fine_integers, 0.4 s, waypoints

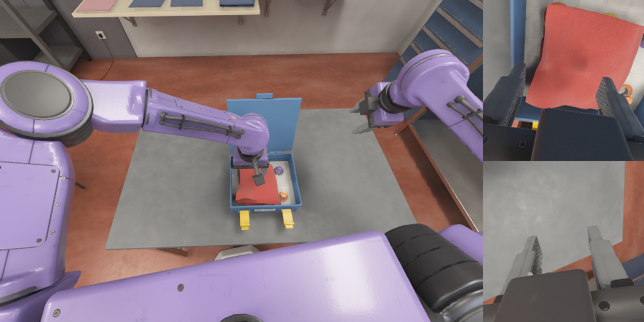R 427 -406 262, 37 -5 -93, 92 -14 37, 52. L 385 -84 118, 0 0 -100, -14 -99 0, 80. Base. Head -10 60. Camera 116 -12 676, 49 -9 -87, -17 -98 0
42690,-40632,26183,21450,18508,3561,5248,38548,-8435,11818,31295,-2254,3,7986,0,0,0,-1737,10465

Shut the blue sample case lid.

42661,-40580,26215,21445,18504,3558,5248,39753,464,15256,31304,-2270,-3,9386,-10,3,0,-1735,10464
